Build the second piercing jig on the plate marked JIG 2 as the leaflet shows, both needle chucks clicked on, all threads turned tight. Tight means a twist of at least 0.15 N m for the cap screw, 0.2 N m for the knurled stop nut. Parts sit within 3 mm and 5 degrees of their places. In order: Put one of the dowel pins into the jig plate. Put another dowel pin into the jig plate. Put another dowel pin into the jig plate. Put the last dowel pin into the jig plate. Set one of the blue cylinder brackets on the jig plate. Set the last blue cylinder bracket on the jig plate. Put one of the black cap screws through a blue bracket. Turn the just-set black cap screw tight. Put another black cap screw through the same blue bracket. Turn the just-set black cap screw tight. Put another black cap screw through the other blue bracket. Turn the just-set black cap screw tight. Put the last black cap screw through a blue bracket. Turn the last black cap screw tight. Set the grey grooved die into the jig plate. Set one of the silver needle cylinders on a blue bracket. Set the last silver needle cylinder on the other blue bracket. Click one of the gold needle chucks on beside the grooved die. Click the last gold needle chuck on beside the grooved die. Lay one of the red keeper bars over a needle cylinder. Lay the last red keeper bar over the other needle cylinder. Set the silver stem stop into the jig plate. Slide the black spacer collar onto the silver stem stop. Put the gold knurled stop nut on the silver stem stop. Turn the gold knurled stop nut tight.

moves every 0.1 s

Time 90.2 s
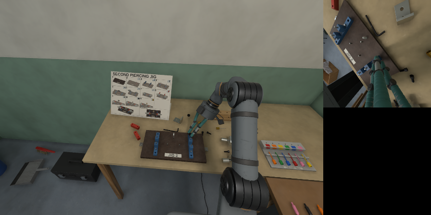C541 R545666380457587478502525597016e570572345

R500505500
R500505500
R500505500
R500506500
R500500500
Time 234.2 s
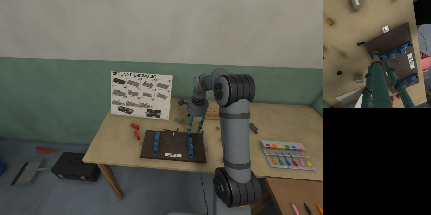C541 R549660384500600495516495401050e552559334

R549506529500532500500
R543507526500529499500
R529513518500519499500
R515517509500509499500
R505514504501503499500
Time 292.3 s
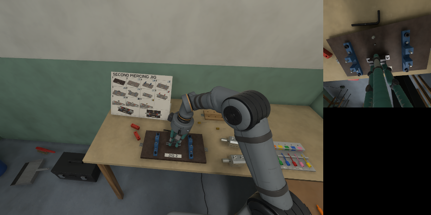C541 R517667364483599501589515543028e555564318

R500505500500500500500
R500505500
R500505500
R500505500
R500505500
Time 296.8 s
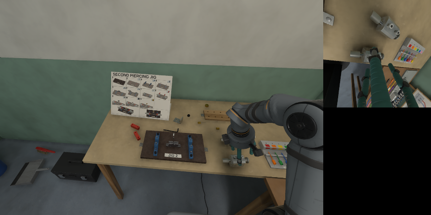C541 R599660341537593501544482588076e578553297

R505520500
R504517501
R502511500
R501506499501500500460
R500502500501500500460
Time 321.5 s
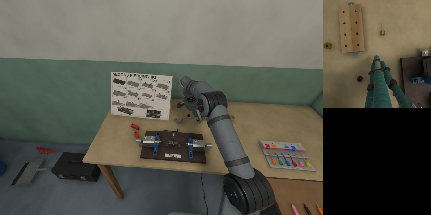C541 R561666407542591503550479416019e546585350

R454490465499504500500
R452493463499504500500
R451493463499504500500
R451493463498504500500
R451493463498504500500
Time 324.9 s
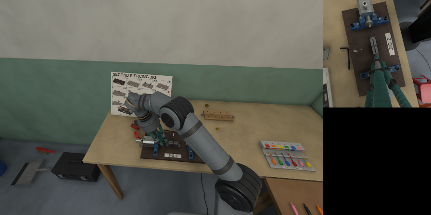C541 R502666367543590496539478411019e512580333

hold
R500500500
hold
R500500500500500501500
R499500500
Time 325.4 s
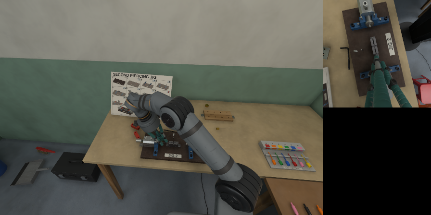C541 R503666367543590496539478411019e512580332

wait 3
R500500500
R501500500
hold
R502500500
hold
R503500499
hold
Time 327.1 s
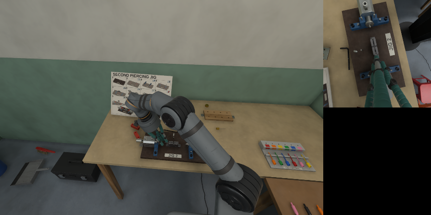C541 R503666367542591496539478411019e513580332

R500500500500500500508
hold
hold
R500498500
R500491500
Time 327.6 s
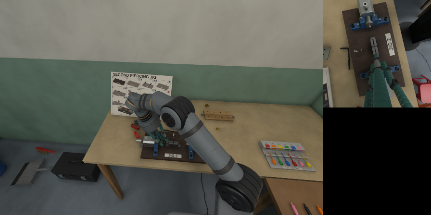C541 R503665367542591496539478411027e513580332

R502482501
R509473503
R520472507500500500523
R536485513
R550498518500499499500
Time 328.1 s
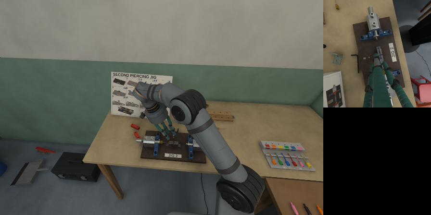C541 R515655371542591497540478411037e520572332

R555504520
R555505520
R555505520501500500500
R555505520501499500500
R555505520
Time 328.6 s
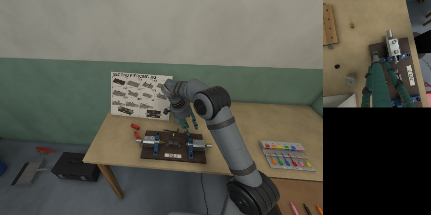C541 R545658382542591497541478412050e539571335

R554505520
R554505521
R555505521501499500500e532509507
R555505520
R554504519
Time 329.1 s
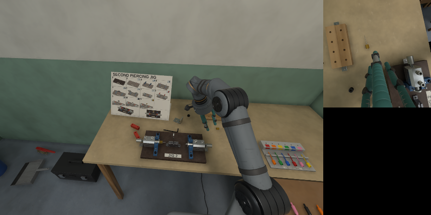C541 R575661393542591498542478412050e556574340

R549505519501499499500
R542508516501499499500
R528513511
R514516505
R504513502
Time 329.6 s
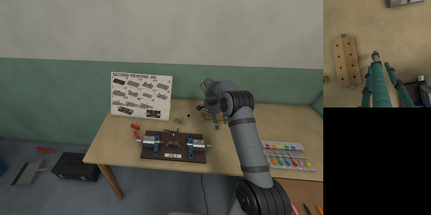C541 R591666399542591498542478412050e565580345

R500507501
hold
hold
hold
hold
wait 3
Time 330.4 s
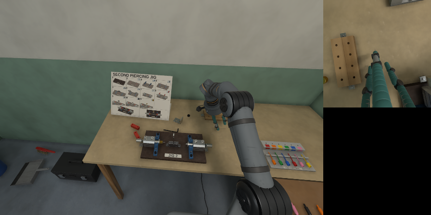C541 R591668399543590499543479412050e566581345

R504506499500499500485
R507511499499498501500
R507515499
R506514500
R503510499
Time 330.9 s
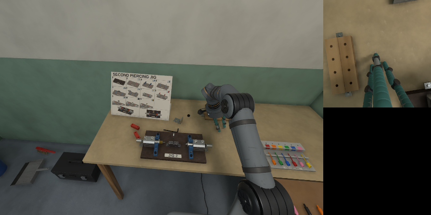C541 R594674399542591498544478413035e568583346

R501505500501499500465
R500502500
R500501500500500500500
R500501500500501500500
R500500500
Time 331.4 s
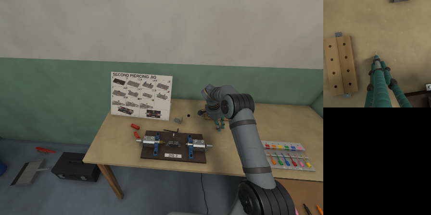C541 R594675399542591499544479413019e568584345

hold
hold
hold
R500490500
R499479500
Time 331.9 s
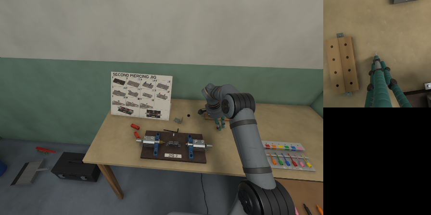C541 R595674399542591499544479413019e568583345

R496468498
R493463496500498500500
R489470494499488500500
R486482493499477499500
R483491491500470499500
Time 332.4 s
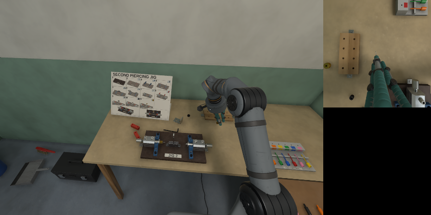C541 R590658396542591507559478422019e566571336

R479494490500466500500
R476496489499466501500
R475498488499466501500e506485466
R475499488499465501500
R475499487500465501500
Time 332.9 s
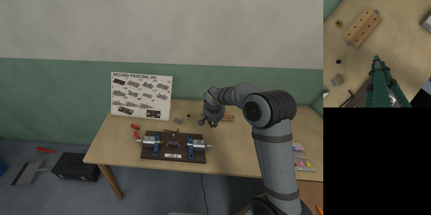C541 R575656390527590533596478482019e568562317

R474499488500466501500
R473499488499466501500
R474499488499465501500
R474499487499465500500
R475499487500466500500
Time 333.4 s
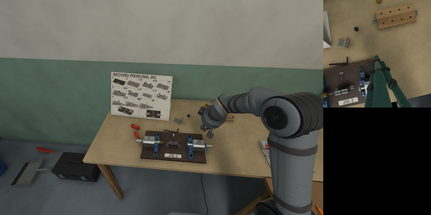C541 R561656382502591542587477544019e571555305

R475499488499467501500
R475498488499467501500
R474498488500466501500
R473498487500466501500
R472498486500465501500
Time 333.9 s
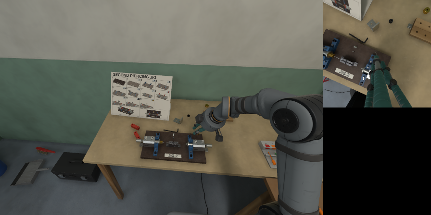C541 R547655375477591535543478587019e574554302

R473499486499464501500
R473499486499465501500
R474499486500465501500
R474499486500465501500
R478503487500467501500
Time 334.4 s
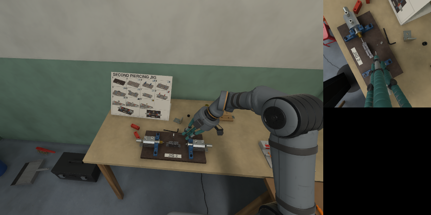C541 R535655368461591515486478597019e574557307

R482508490500471500500
R487516493500481500500
R492522495
R497518497
R500510499
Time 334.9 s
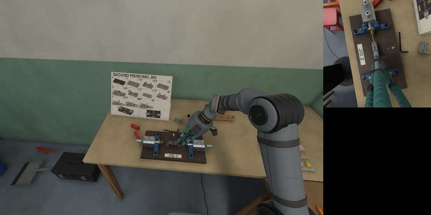C541 R529663364458591503459478589019e571562314

hold
hold
hold
R500500500
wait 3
R500501500
R500503500499499499500
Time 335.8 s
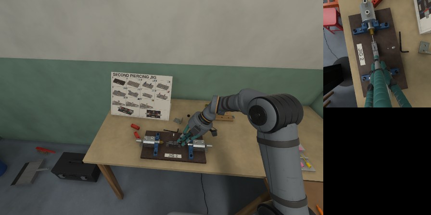C541 R528664364458591503459478589019e571563315

R501505500
R500506500499499499500
R500505500
R501504500
R503503500
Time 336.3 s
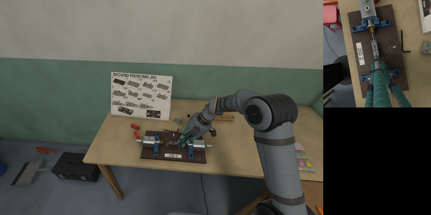C541 R529667364459591501458480588019e570564317

R505501499
R506500499
R506500500
R506500500
R506500500
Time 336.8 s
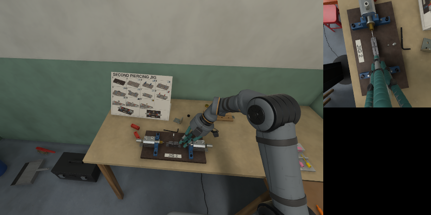C541 R532667364459591501458480588019e571564316

R506500499
R507500499
R500500500500500500500
hold
hold
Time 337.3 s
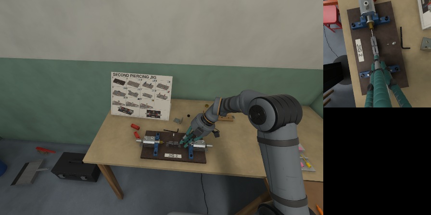C541 R532667363458591501458479588019e572564316

hold
hold
hold
R501500500500500499500
R500501500
hold
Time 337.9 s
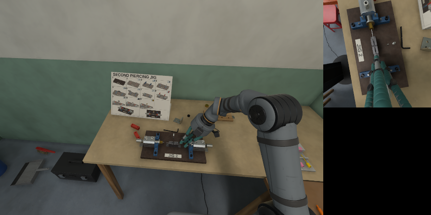C541 R532667364459591501458480589019e572564316

R499501500
R498501500
hold
R500500500
hold
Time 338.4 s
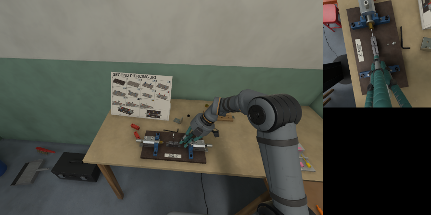C541 R532667363459591501458480588019e572564316

hold
hold
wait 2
R500501500500500500510
R500501500500500500508
hold
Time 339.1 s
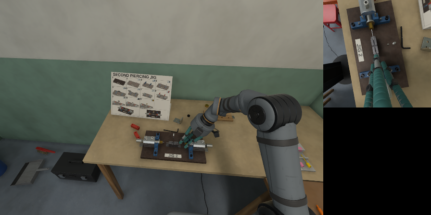C541 R532667363459591501458480588027e572564316

hold
R500499500
R500492500
R500484500
R499473500
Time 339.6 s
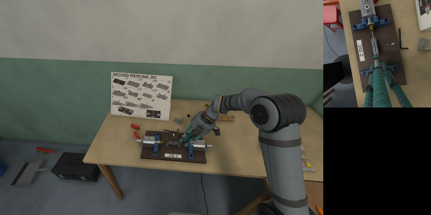C541 R532662363459591502458480589027e572562315

R498464501
R490463503500501499500
R480468505499503497531
R464481509498506494500
R452494514498509491500
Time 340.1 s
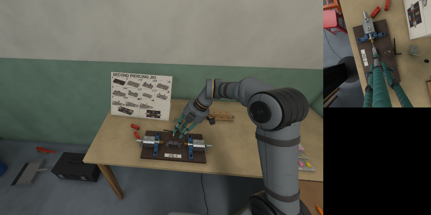C541 R521647367465594503463483592035e567556312

R445502516498510490500
R444505515499510491500
R445505514499510491500
R445505515498510491500
R444505515497510491500
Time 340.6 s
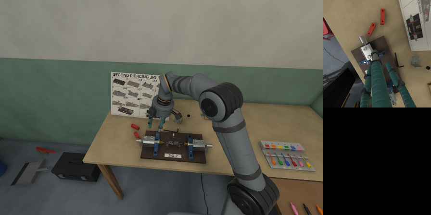C541 R491649375484599503479493598058e540562325

R445506515497510491500
R445507515498510491500
R446509514498510491500
R456520511498508493500
R470531508499505496500
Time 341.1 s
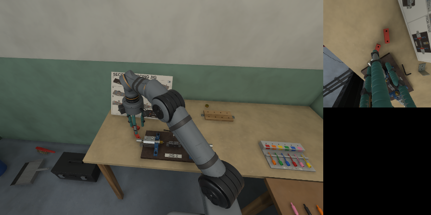C541 R464656382500600499496501600058e506577338

R486532506500503499500e484526509
R496526504
R500518502
R500509500
R500503500
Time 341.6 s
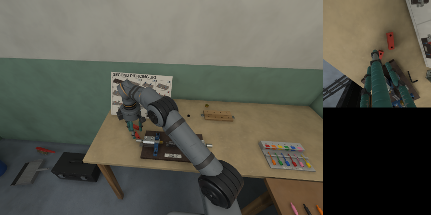C541 R461666383500600499498501600058e501586341

hold
hold
hold
hold
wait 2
R501506500500500499490
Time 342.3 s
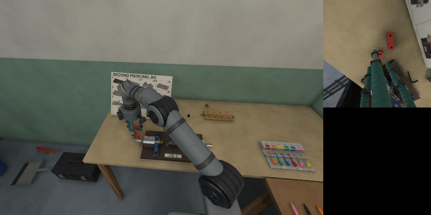C541 R461667383500600499498501600058e501585341

R501512501
R500515501
R500514501501499500500
R500509500
R500504499
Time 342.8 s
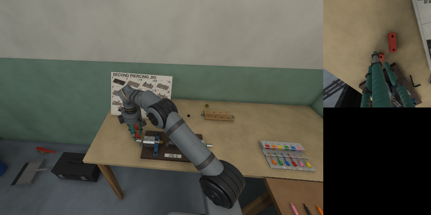C541 R462673383501600500497500600048e501588341

R500502500
hold
hold
R500500500500500500460
R500500500500500500460
R500500500500500500460
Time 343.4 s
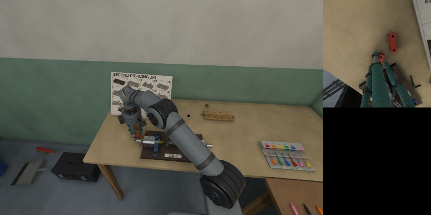C541 R462673383501600500497500600044e501589341

R500500500500500500460
R501500500500500500463
hold
R500500500
hold
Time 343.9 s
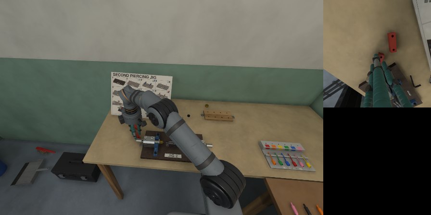C541 R462673383501600500497500600029e501589341

hold
hold
R500490500
R500479500
R500468500
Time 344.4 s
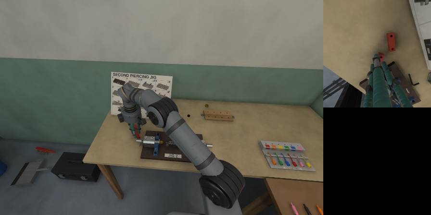C541 R462669383501600500497500600029e501586341

R502461499500501500500
R509459495500505499500
R518463490499511499500
R533470483499520500500
R546476477499527500500
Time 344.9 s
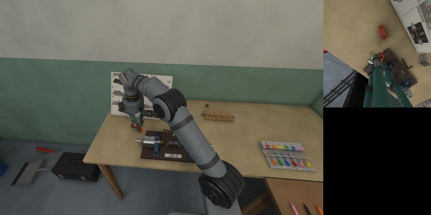C541 R470649379501600500514499599029e510573335

R552479473499530500500e550472476
R550483473498529500500
R538502480498522499500
R524522487498514499500
R510530494499507499500
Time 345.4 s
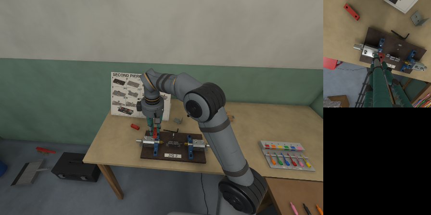C541 R491645369500600500554500584029e530563325

R503526498
R501516500
R500508501
R500503500
hold
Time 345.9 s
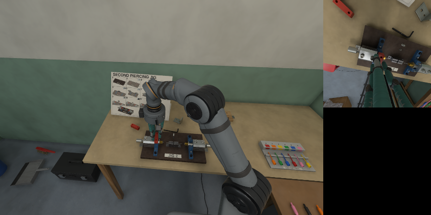C541 R493655367501600499557500582029e530565326

hold
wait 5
R500501501500501500500
R500502501
R500504501
R500505500
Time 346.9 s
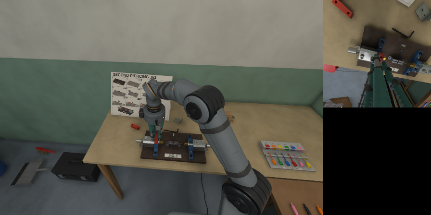C541 R492656368501600499558500582029e530565326

R500505499
R500505499
R500506500
R500506500
R500505500
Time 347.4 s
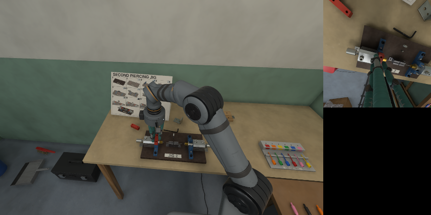C541 R492659368501600500558500582029e529566327

R500505500
R500504500
R500500500
hold
hold
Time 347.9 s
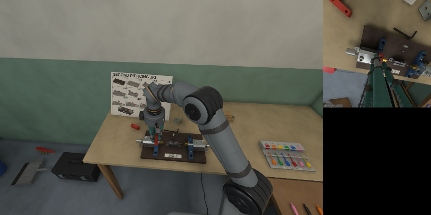C541 R492660368501600500558500582029e529566326

hold
hold
hold
R500500500500500500510
R500500500500500500509
hold
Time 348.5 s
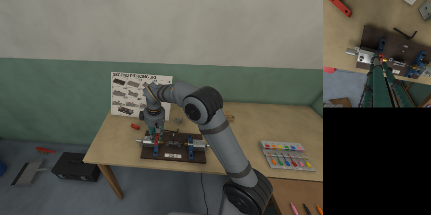C541 R492660368501600500557500582038e529567327

hold
R500498500
R500490500
R499481502500501501500
R491479509502507501500
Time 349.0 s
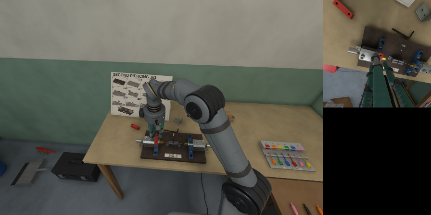C541 R492654369500600500559500581038e530565326

R481484519505514501540
R469499531508523501540
R462512541511530502540
R459519545513532501540
R459519545513533500540
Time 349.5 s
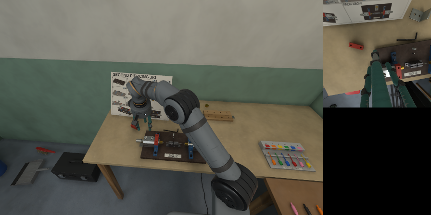C541 R474657388503598517590490542062e515573333

R459518543513531498540
R463517539512528497533
R472516530510522497500
R482515520507514498500
R492511510505506499500
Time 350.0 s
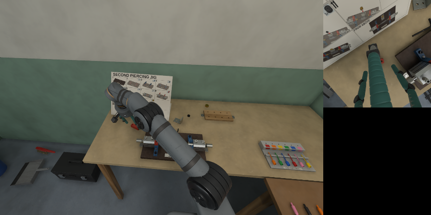C541 R459665403516595527598483501100e489592341

R498507504503502500500
hold
hold
hold
R499500500
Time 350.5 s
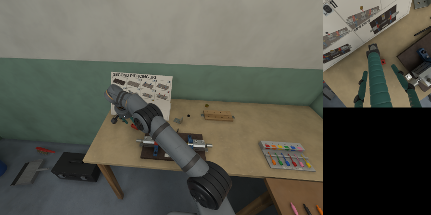C541 R459667404517594530598482499100e488594341

hold
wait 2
R501505503500499500490
R503510507
R503514507
R502514504
